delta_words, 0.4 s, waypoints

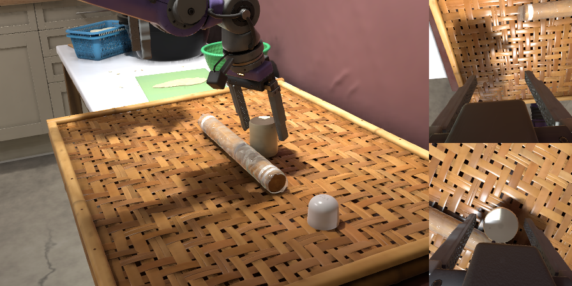R 74 353 921, 21 96 20, 69 0 -72, 80. L -162 225 1073, 0 100 0, 36 0 -93, 80. Camera 434, -2 38 92, 100 5 0

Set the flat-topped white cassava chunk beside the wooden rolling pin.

R left 13 up 87 near 12 L right 0
